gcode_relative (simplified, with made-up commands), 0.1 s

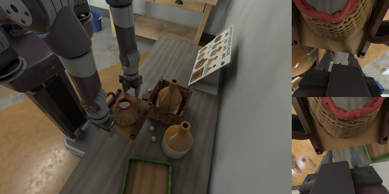R 368 -164 164, -2 0 -100, 100 -6 -2, 55. L 381 63 164, -1 1 -100, -100 6 1, 55. Base. Camera 603 -359 766, -19 56 -80, 93 38 4

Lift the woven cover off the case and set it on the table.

T1 G91 G1 X-0.6 Y-1.0 Z-8.1 A0.0 B0.0 C0.0 S54.5
T2 G91 G1 X-1.0 Y-1.4 Z-8.3 A0.0 B0.0 C0.0 S54.5
